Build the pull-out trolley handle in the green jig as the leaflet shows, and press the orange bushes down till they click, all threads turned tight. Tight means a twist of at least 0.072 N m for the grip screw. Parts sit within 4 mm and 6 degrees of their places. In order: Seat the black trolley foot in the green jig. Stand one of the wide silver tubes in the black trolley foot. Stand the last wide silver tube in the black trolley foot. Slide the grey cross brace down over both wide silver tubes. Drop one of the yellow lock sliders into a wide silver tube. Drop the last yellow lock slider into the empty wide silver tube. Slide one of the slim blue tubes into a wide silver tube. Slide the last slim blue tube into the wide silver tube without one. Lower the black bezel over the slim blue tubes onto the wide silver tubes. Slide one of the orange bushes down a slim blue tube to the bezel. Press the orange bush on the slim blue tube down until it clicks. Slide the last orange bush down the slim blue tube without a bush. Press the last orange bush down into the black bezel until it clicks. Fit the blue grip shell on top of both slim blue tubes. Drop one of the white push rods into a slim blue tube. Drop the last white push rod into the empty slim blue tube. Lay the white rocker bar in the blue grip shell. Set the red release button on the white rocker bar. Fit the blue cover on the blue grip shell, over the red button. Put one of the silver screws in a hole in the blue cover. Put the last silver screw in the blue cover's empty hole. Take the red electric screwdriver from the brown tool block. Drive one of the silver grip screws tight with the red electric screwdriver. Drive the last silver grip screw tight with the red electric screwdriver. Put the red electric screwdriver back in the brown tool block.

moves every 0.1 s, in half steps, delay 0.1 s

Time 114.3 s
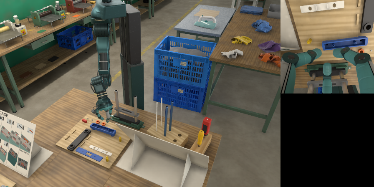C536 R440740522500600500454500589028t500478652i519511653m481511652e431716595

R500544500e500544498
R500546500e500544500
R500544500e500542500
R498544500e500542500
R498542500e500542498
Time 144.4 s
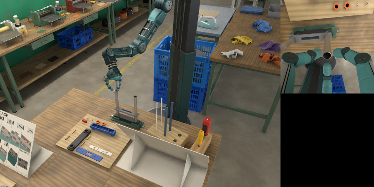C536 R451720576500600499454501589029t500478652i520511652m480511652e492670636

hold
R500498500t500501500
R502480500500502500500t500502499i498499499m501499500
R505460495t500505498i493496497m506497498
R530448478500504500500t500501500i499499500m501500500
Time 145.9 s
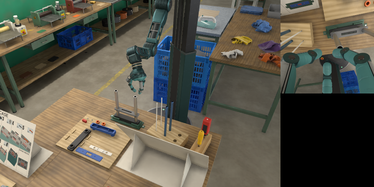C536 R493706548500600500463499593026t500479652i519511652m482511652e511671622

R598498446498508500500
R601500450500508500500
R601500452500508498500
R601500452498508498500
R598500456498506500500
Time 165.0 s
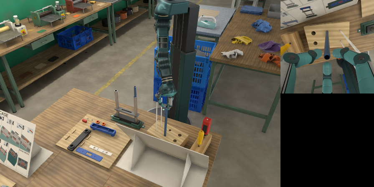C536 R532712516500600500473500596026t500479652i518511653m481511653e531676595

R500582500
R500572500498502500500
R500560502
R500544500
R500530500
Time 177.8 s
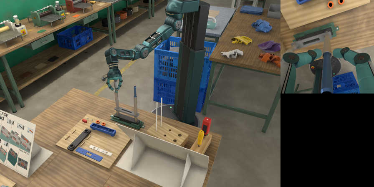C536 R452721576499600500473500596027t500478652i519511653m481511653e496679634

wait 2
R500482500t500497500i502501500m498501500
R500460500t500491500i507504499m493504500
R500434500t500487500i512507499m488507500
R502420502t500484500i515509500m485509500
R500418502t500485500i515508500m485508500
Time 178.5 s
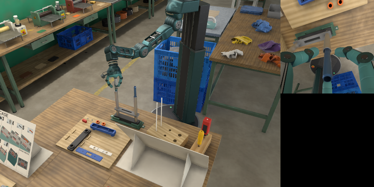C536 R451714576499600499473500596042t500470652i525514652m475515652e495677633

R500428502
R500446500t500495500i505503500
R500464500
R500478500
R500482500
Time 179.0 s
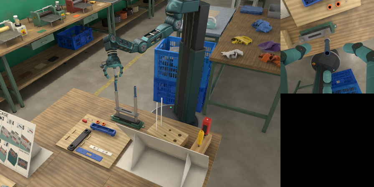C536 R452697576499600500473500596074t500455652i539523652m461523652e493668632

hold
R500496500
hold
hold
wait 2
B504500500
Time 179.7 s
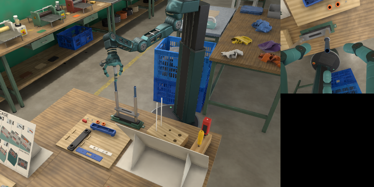C536 R452695576499600500473500596074t500455652i539523652m460523652e493666631

B512500500
B521500499
B529500499
B536500499
B544500500
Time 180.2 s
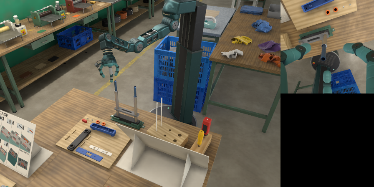C536 R443695573499600500473500596074t500455652i539523652m460523652e486666628

B551500499
B558500499
B563500499
B567500499
B570500499
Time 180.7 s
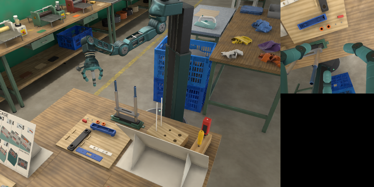C536 R416695561499600500474500596074t500455652i539523652m460523652e461666618

B573500499
B574500499
B575500499
B574500499
B573500499
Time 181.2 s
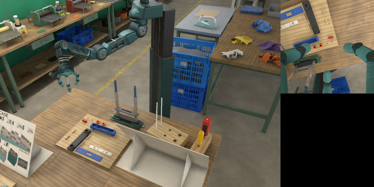C536 R381695547499600500474500597074t500455652i539523652m460523652e427666603

B570500499
B566500500
B562500500
B556500499
B550500499
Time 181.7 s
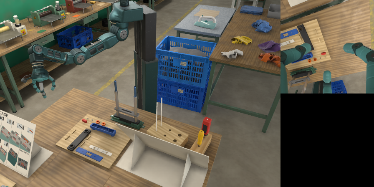C536 R349695533499600500474500597074t500455652i539523652m460523652e394666589

B543500499
B535500500
B527500500
B519500500
B510500500
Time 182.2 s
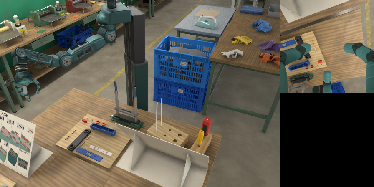C536 R331695526500600500474500597074t500455652i539523652m460523652e374666581

hold
hold
hold
hold
hold
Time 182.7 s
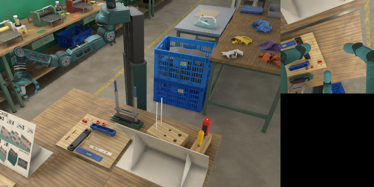C536 R330695526499600500474500597074t500455652i539523652m460523652e372666580

hold
hold
hold
R516512502500496500500
R532528500500492500500
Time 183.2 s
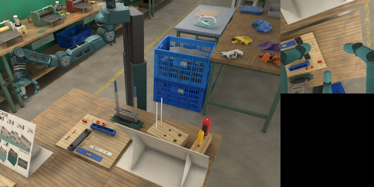C536 R330695526499600500474500597074t500455652i539523652m460523652e372666580

R552550499500484500500
R568564499500478500500
R579574502502474500500
R579576502502474500500
R577578502500472498500
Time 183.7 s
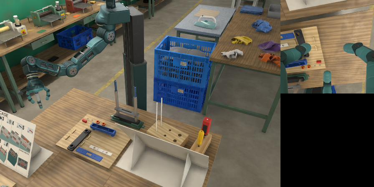C536 R346710526499600500458500591074t500455652i539523652m460523652e380683581

R577582500500472498500
R575584501502470498500
R573584501502470498500
R571584501500470500500
R570584499500470500500
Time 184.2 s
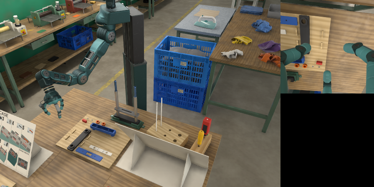C536 R365731526500600500436500577074t500455652i539523652m460523652e392701584

R568588499500470500500
R566588498500470498500
R564588496502472498500
R560584492500474500500
R550574494500478500500
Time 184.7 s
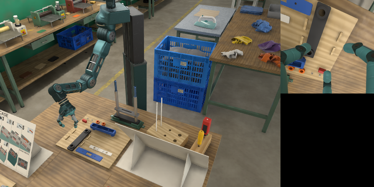C536 R383754525500600500418500557074t500455652i539523652m460523652e404711588

R540558495500482500500
R526538495500488500500
R516526498500492500500
R510514499
R506510499
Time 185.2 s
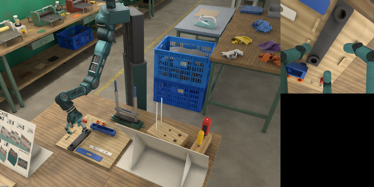C536 R391766524499600500411499546074t500455652i539523652m460523652e409714588

hold
hold
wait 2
R500510502
R500522502
R501536504500498498500
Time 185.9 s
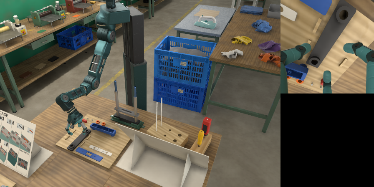C536 R391767524499600500411499546074t500455652i539523652m460523652e410715588

R501544504
R500544502
R500538502
R500528500
R500522500
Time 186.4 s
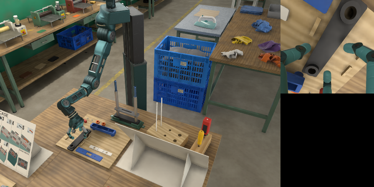C536 R391777525500600500411500546074t500455652i539523652m460523652e410715589

R500514500
R500510500
R500506500
hold
hold
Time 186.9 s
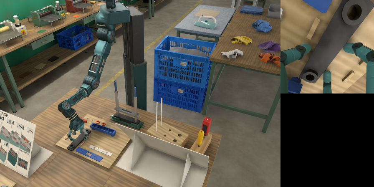C536 R391781525500600500411500546074t500455652i539523652m460523652e409714588

Rt500503500i498499500m502499500
Rt500508500i493496500m507496500
Rt500512500i490494500m510494500
Rt500511500i490494500m510494500
Rt500502499i498499499m502499499
Rt500505498i494497498m504498498
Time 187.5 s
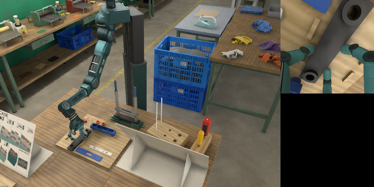C536 R391781525500600500411500546059t500462653i533519653m468519653e409714588

hold
Rt500508498i493496499m506496499
Rm505497499
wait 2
R500482500
R498460500500502500500
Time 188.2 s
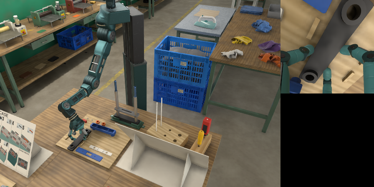C536 R391781525500600500411500546057t500462653i532518652m469518652e409714588

R490432497500514500500i496496498m504497499
R482414498500526500500i496496498m504496499
R471410498500532500500i496496498m504496499
R463416497500536500500i496496499m503496499
R457424495500538500500i496496499m503496499
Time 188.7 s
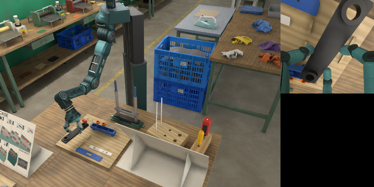C536 R387762524500600500421500561057t500462653i531518652m469518652e409715590

R457430497500536500500i496495499m503496499
R455434498500536500500i496495499m503496499
R457434497500536500500i497495499m503496499
R456436500500538500500i497495499m503496499
R456438502500538500500i497495499m503496499
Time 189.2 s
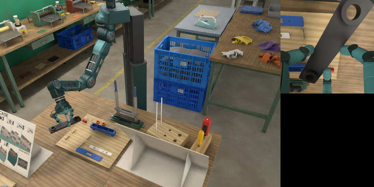C536 R376744523500600500445501584057t500462653i532518652m469518652e403711588

R456440502500536500500i497495499m503495499
R456442502500536502500i497495499m502495499
R456442502500536502500i497495499m502495499
R454442504500538500500i497495499m502495499
R454442506500538500500i497495499m502495499
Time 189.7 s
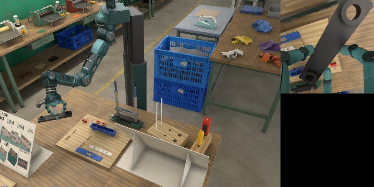C536 R364729524500600500476500597057t500462653i532518652m469518652e397706585

R454442506500536500500i497495499m502495499
R453442508500536502500i498495499m502495499
R453440508500536502500i498495499m502495499
R453440508500536500500i498495499m502495499
R451438510500536500500i497495499m502495499
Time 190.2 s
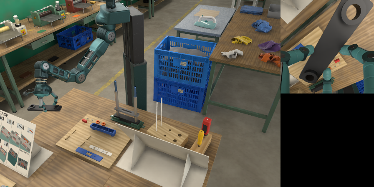C536 R352714526500600499509501600057t500462653i532518652m469518652e390697582

R447438513500536500500i497495499m502495499
R449438513500536502500i498495499m502495499
R455446512500530502500i498495499m502495499
R465456510500524502500i498495499m502495499
R477470509500516500500i497495499m502495499
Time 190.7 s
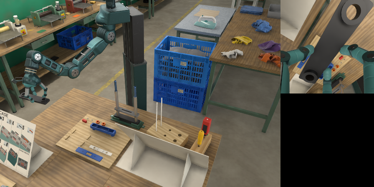C536 R339699529500600500538500593057t500462653i532518652m469518652e382686580

R485480506500510500500i497495499m502495499
R490488503500506500500i498495499m502495499
R492492501i498495499m502495499
R496494501500502502500i497495499m502495499
Ri497495499m502495499
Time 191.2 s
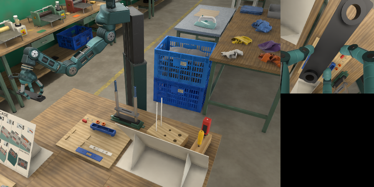C536 R336695530500600500545500589057t500462653i532518652m469518652e380682579

R502498500500500500500i498495499m502495499
Ri498495499m502495499
Ri498495499m502495499
Ri497495499m502495499 B496500500
Ri497495499m502495499 B490500500
R502498502i498495499m502495499 B482500500
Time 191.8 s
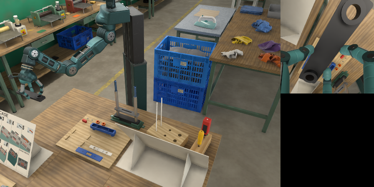C536 R336695530500600500545500589057t500462653i532518652m469518652e380681579

Ri498495499m502495499 B474500500
Ri498495499m502495499 B467500500
Ri497495499m502495499 B460500500
Ri497495499m502495499 B453500500
Ri498495499m502495499 B447500500
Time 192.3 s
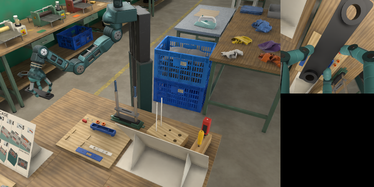C536 R349695535500600500545500589057t500462653i532518652m469518652e393681585

Ri498495499m502495499 B442500500
Ri498495499m502495499 B437500500
Ri497495499m502495499 B433500500
Ri497495499m502495499 B430500500
Ri498495499m502495499 B428500500
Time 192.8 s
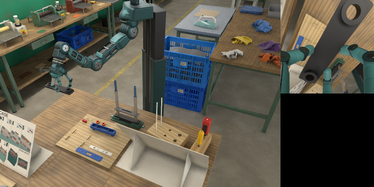C536 R377695547500600500545500589057t500462653i532518652m469518652e421681597

Ri498495499m502495499 B425500500
Ri498495499m502495499 B424500500
Ri497495499m502495499 B424500500
Ri497495499m502495499 B425500500
Ri498495499m502495499 B426500500
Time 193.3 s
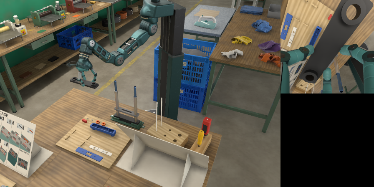C536 R413695562500600500545500589057t500462653i532518652m469518652e457681612

Ri498495499m502495499 B429500500
Ri498495499m502495499 B431500500
Ri498495499m502495499 B435500500
Ri497495499m502495499 B439500500
Ri497495499m502495499 B444500500
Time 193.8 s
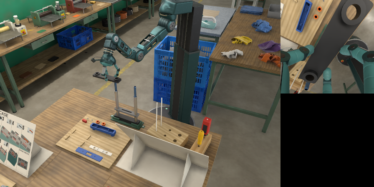C536 R447695577500600500545500589057t500462653i532518652m469518652e490681626

Ri498495499m502495499 B450500500
Ri498495499m502495499 B457500500
Ri498495499m502495499 B464500500
Ri497495499m502495499 B470500500
Ri497495499m502495499 B477500500
